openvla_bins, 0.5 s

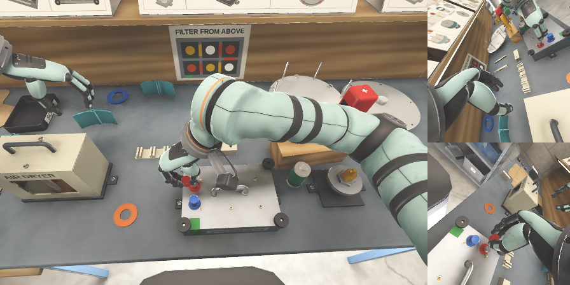R -55 75 415, 14 60 79, -99 2 16, 11, tips 13 26 105, 20 49 105, 5 51 105. L -279 -72 417, -1 59 81, -87 39 -29, 40, tips 13 -13 104, 20 -65 105, 5 -66 106. Base. Head -3 46. Camera 1348, 1 -59 -81

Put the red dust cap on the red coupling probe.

137 127 147 130 91 127 0 127 128 128 128 128 128 128 128 128 128 128 128 128 128 128 126 128 128 128 128 128 128 128 128 128 128 128 128 128 128
